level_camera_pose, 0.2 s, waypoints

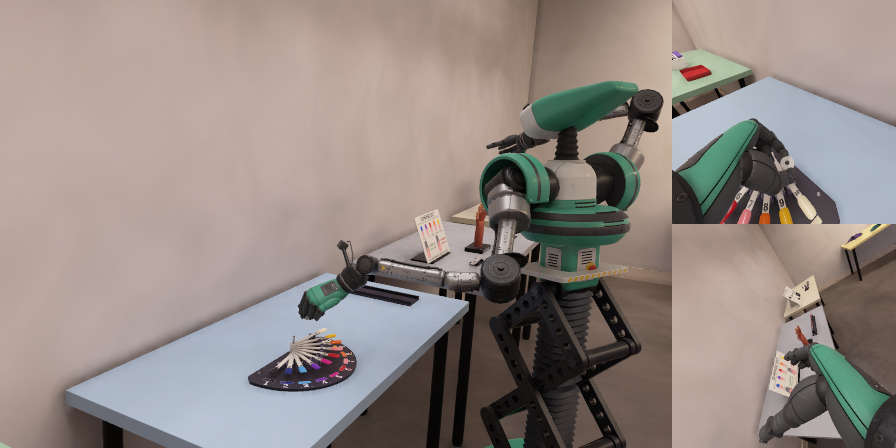R 595 133 2151, -77 34 54, 60 12 79, 96, tips 15 -12 123, 21 106 124, 4 106 125, -13 107 122, -28 104 102. L -50 560 1496, -29 84 46, 85 0 53, 8, tips 15 -31 124, 15 -64 125, 7 -44 69, -10 -41 61, -22 -40 55. Base. Camera 677, 1 20 98, 100 -4 0
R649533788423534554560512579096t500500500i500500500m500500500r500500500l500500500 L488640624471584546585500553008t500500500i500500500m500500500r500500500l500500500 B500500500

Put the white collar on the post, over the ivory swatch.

L481642615463584539574501567000t500496499i500504499r500501500
